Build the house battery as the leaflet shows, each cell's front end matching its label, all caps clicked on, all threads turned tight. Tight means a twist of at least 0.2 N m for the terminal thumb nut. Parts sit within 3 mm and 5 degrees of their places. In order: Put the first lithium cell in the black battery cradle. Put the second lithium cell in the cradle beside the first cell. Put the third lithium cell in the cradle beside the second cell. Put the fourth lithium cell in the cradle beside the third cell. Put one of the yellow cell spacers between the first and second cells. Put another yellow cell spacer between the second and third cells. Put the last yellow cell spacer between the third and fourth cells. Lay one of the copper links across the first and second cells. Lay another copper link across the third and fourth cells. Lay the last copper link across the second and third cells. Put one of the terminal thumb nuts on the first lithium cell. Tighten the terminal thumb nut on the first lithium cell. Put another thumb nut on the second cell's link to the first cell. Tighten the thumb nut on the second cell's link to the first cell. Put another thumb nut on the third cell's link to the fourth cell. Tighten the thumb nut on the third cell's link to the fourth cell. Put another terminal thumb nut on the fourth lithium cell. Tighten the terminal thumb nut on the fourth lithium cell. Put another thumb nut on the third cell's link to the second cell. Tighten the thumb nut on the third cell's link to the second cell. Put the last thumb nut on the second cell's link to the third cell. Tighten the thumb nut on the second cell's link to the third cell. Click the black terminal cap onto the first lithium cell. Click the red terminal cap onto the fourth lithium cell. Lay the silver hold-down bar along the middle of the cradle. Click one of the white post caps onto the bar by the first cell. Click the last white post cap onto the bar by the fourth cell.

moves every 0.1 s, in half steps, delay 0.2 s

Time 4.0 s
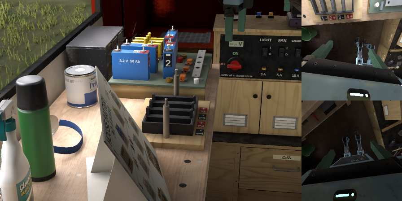C523 R625598693500600501545499590110e653558763 L564602614500600500545500589110e598558546

hold
R500502500 L500496500
Re501496502 L500488500e502490499
R500502500e501488502 L502480499e504478499
Re501480504 L502472499501500502500e506468498
R498504501e503478503 L502468499e508460499
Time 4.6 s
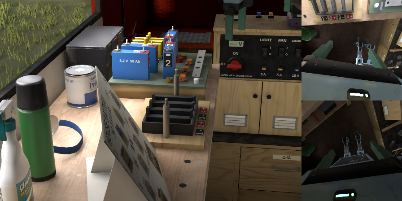C523 R625598693500600501545499590110e653558763 L564600614500600500545500589110e599557546

Re505474502 L500462500e509454501
Re505474502 L500462500e508452503
R500500500e507474501 L500462500e508452503
R500500500e506474500 L500468500e508454503
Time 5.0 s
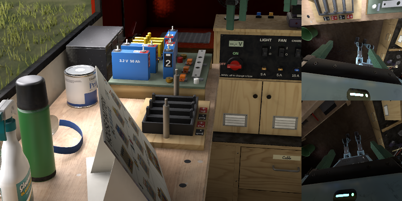C523 R625598693500600501545499590110e654553764 L564592614499600500545500589110e600549546

R500498500e508476499 L500474500e506462504
R500498500e506482500 L498482501e503470503
R500498500e504490499 L496492501e500482504
L496498501499500498500
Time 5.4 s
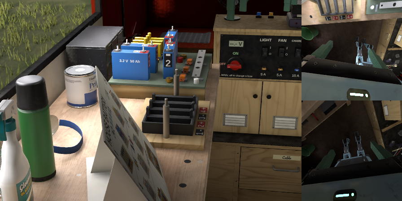C523 R625598693500600501544499590110e656547764 L564585614500600500545500589110e602539547

hold
R500498500
hold
hold
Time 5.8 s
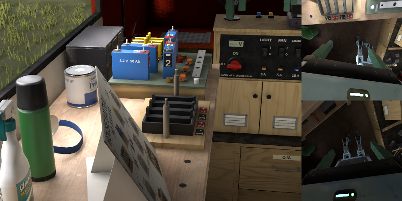C523 R625598693501600501544499590110e656546764 L564585614501600499545500589110e602537548

hold
R500500500 L500500500 B501502501
B503506503
B506511505
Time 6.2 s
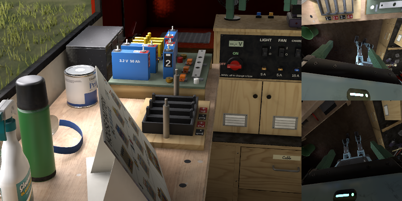C523 R625598693500600501544499590110e656546764 L564585614500600500545500589110e602537548

B508514507
B509518509
B511521511
B513524512
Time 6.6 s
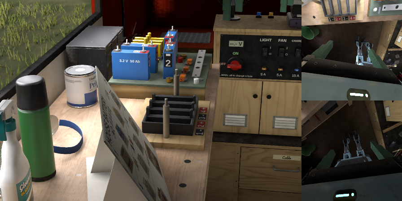C523 R620598689500600501543499590110e651546761 L560585609500600500544500590110e600537544

B515528514
B516531515
B517532516
B517534517
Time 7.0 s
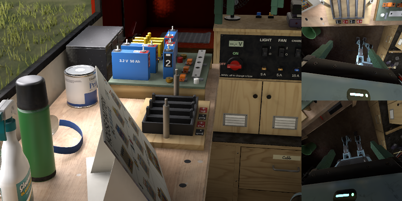C523 R608598679500600501539499592110e637546753 L552585597500600500540500592110e594537534

B518536518
B519538519
B520539519
B521540520
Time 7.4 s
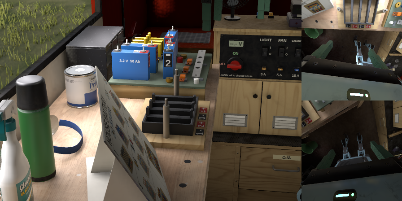C523 R594598665500600501535499594110e619546740 L541585580500600500535500594110e587537520

B521540520
B520539520
B520538519
B519537518
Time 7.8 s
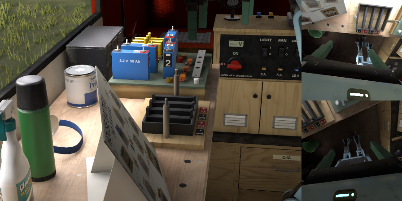C523 R577598648500600501529499596110e598546725 L530585560501600500530500595110e579537503

B518536518
B518535517
B517532516
B516530515
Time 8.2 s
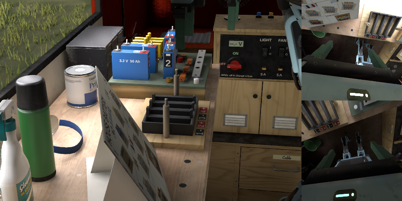C523 R563598631500600501524499597110e580546709 L521585540501600500524500597110e573537486

B514527514
B512523512
B510520510
B509517508
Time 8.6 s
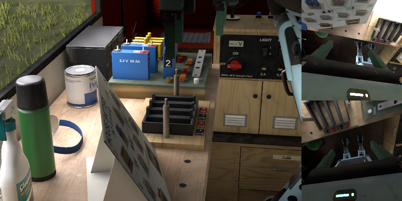C523 R552598618500600501519499598110e565546695 L514585525501600500520500598110e569537472

B507514507
B505510505
B503505503
hold
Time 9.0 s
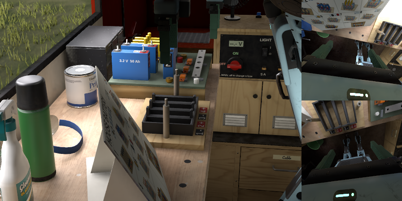C523 R547598610500600501517499599110e557546687 L511585516501600500518500598110e566537464

hold
hold
hold
hold
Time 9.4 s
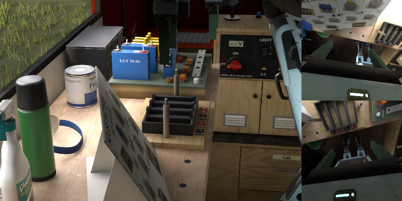C523 R547598609500600501517499599110e556546685 L511585516501600500518500598110e566537463

hold
hold
hold
E488511
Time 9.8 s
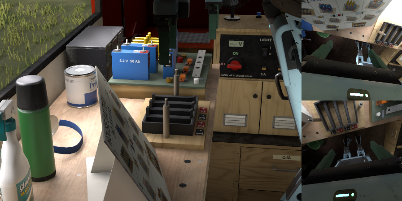C523 R546598609500600501517499599110e556546685 L511585515501600500518500598110e566537463

E462533
E433559
E415576
E419572
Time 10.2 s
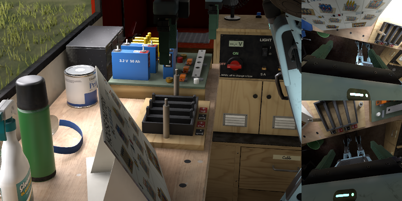C523 R546598609500600501517499599110e556546685 L511585515501600500518500598110e566537463

E444550
hold
hold
hold
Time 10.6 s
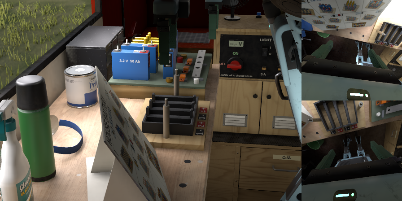C523 R546598609500600501517499599110e556546685 L511585516501600500518500598110e566537463

hold
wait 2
R490504508
R477508520
R456512540
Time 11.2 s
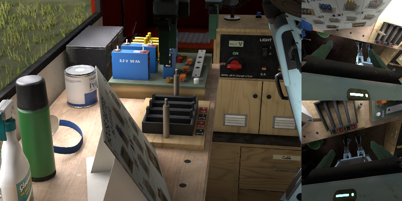C523 R546598609500600501517499599110e556546685 L511585515501600500518500598110e566537463

R436518558
R417526573
R405530584e513538545
R400530587500502500500
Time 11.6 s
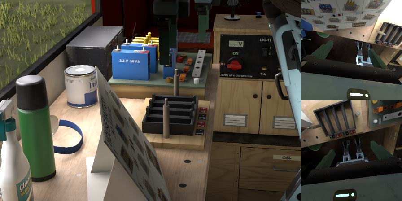C523 R538601617500600501517499599110e557551691 L511585515501600500518500598110e566537463

R398530588499502503460
R399530590499502503460
R397532591501502502460
R396530589501500502464e490522499
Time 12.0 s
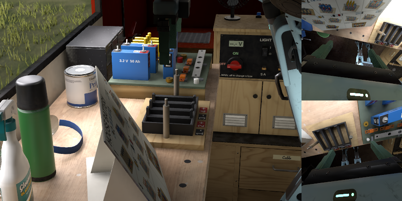C523 R517607635501600500517500598106e559560700 L511585515500600500518500598110e566537463

R398530588501500502500e486520492
R406528582e481520486
R420528569e478520480
R439524552e480516481
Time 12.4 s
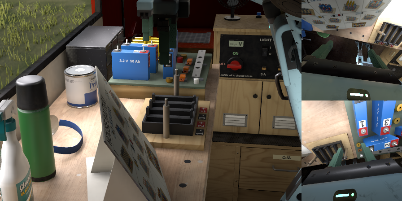C523 R495614655501600500518500598056e557566701 L511585516500600500518500598110e566537463

R458516532
R477520517
R491516505
R497508499
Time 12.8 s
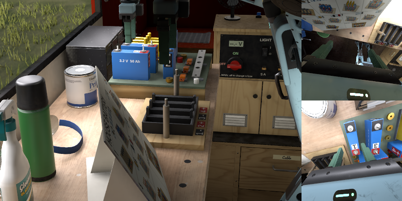C523 R482619667501600500518500598056e553570697 L511585516500600500518500598110e566536463

hold
hold
R500500500
hold
hold
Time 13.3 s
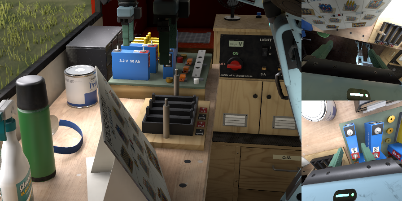C523 R481622667500600500518500598056e552571697 L511585516501600500518500598110e566537463

hold
R503508501
R505518502
R506532503
R506540503500502500500
R505544502
R503542501
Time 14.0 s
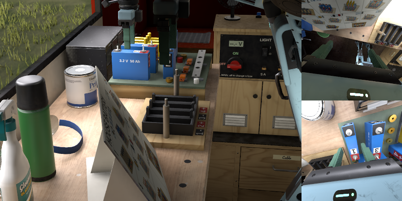C523 R482625668500600500518500598056e553573698 L511585515501600500518500598110e566537463

R500530500
R500520500500500500460
R500508500500500500460
R500502500500500500460
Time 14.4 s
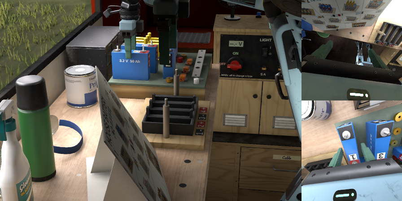C523 R483634668500600500519500598056e553577699 L511585516501600500518500598110e566537463

R500500500500500500464
R500498500
R500486500
R500468500e502480499
R500434500e503464496
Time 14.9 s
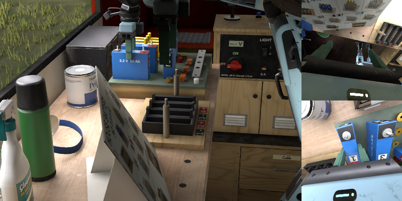C523 R483635668500600501519499598036e553577699 L511585515501600500518500598110e566537463

R499404498e505454493
R501380497e498450485
R501376497e501448481
R499378498e501448477
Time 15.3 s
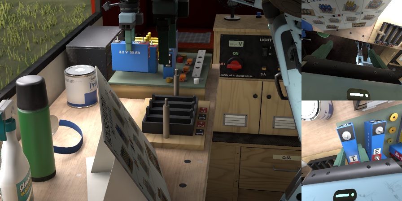C523 R483624668501600500519500598036e554572698 L510585516500600500518500598110e566537463

R500382500e497442470
R502380499
R501380497
R501378497501498502500
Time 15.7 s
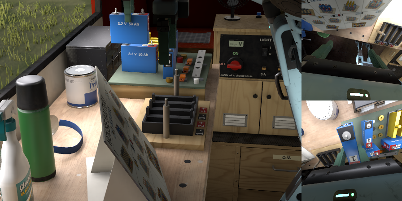C523 R483599668501600500519500598036e553561693 L510585516501600500518500598110e566537463

R501386497
R502404492
R505426484500496500500e499456441
R510456472500480500500e504470466
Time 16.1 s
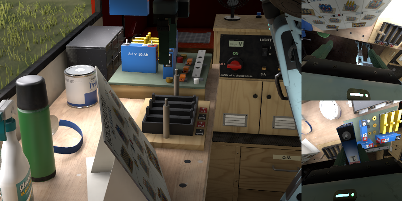C523 R483574668501600500518499598036e552550682 L510585516501600500518500598110e566537463

R515482457501462502500e511480496
R522512440500444500500e512492514
R527520426500432500500e516490516
R531528419500422500500e509494511
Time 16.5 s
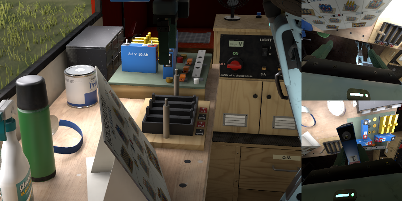C523 R484565662501600500504500600036e552544676 L510585515501600500518500598110e566537463

R530526417500418500500e506502506
R528526423500416500500e498508501
R525526425500416500500e493512495
R526522426500416500500e491512491
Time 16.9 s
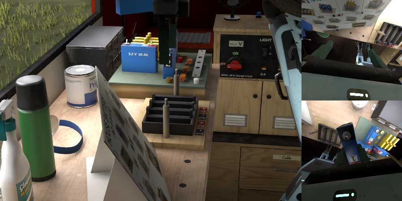C523 R490571646500600501450500587036e554543679 L510585516501600500518500598110e566537463

R525522429500416500500e486516487
R526524431500416500500e483514482
R526524431500416500500e484512479
R525520429500418500500e485514476
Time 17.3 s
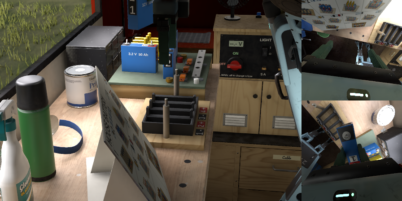C523 R495578630500600501408500540036e551546677 L510585516501600500518500598110e566537463

R523524430500418500500e483516473
R525526429500416500500e482518471
R527522428500416500500e481516465
R527524426500416500500e482516460
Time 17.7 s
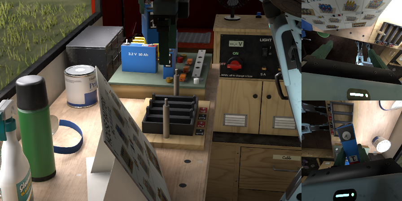C523 R500585615501600501402501478036e547550672 L511585516501600500518500598110e566537463

R527528424500418500500e480520456
R528528418500418500500e482516446
R530532417500422500500
R524526427498432501500
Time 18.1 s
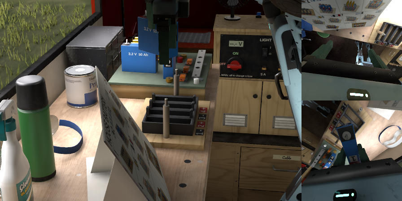C523 R506591599500600501434501425036e543553664 L510585516500600500518500598110e566537463

R520538445500448500500
R513546465500470500500
R509556479500488500500e491528491
R506570490e491530500
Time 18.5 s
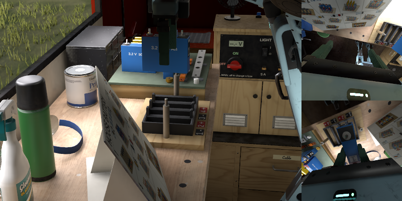C523 R511600583500600501479501402036e539559653 L511585515501600500518500598110e566537463

R503572496e491534505
R500562500e493532508
R501546502e495528507
R501534502e496516502
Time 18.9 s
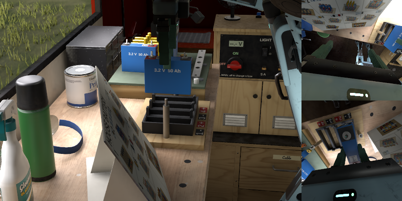C523 R512615580500600501484501401036e537566653 L510585515501600500518500598110e566537463

R500524500e498510501
R502514499e499508503
R502508499e499508503
R500504500e500504500
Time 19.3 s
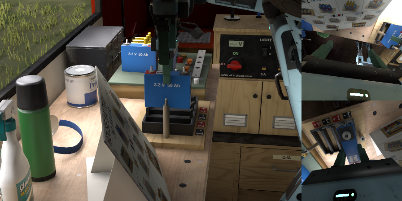C523 R512625581500600501484501401036e536571653 L510585516501600500518500598110e566537463

R500502500
hold
hold
hold
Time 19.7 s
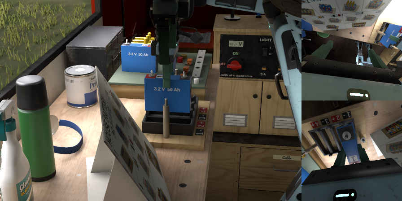C523 R512627580500600501484501401036e536573653 L510585516500600500518500598110e566537463

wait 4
R503500501
R504506503
R502514504
R501518502
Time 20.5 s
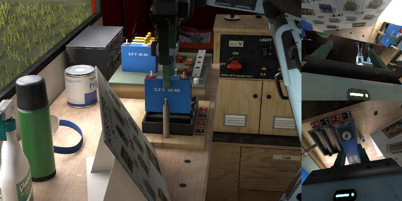C523 R512628580500600501484501401036e536573654 L510585515501600500518500598110e566537463

R500528500e497510499
R500536500e497514499
R502540499e497520499
R502536499e499520498
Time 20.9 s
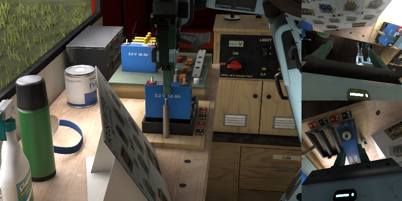C523 R512634581500600501484501401036e535576654 L510585516501600500518500598110e566537463

R501532502e499518498
R500520500e499510498
R500506500e499504498
Re499498498
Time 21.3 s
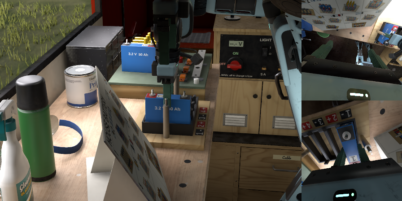C523 R512643581500600501484501401036e535581654 L510585516500600500518500598110e566537463

hold
hold
R500504500501500502510
R500504500501500502508
